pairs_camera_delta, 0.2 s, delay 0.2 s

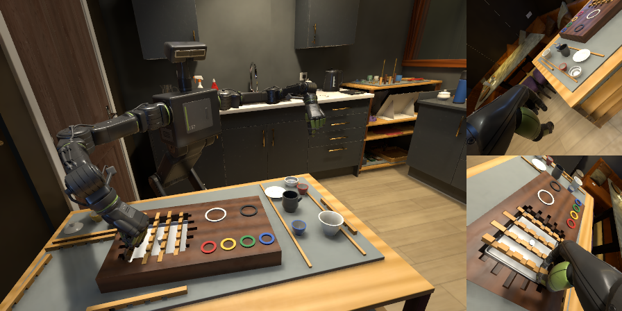R -279 242 638, -20 90 38, 97 14 18, 0, tips 15 37 124, 16 58 126, 6 45 62, -10 42 56, -22 42 51. L 375 -105 1098, 11 93 36, -3 -36 93, 14, tips 15 -27 125, 16 -67 126, 6 -44 74, -10 -41 66, -22 -39 59. Base. Camera 536, -7 -92 -39

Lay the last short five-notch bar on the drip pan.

R: position x=+1 y=+5 z=+5 rotation rx=+1.2 ry=-0.1 rz=+0.0 grip=+1 thumb thumb_x=+1 thumb_y=+12 thumb_z=-4 index index_x=+2 index_y=-11 index_z=-4 middle middle_x=+0 middle_y=+0 middle_z=+0 ring ring_x=+0 ring_y=+0 ring_z=+0 little little_x=+1 little_y=+0 little_z=+0 | L: position x=+0 y=+0 z=+0 thumb thumb_x=+0 thumb_y=+0 thumb_z=+0 index index_x=+0 index_y=+0 index_z=+0 middle middle_x=+0 middle_y=+0 middle_z=+0 ring ring_x=+0 ring_y=+0 ring_z=+0 little little_x=+0 little_y=+1 little_z=-1 | base forward=+0 left=+0 turn_left=+0.0
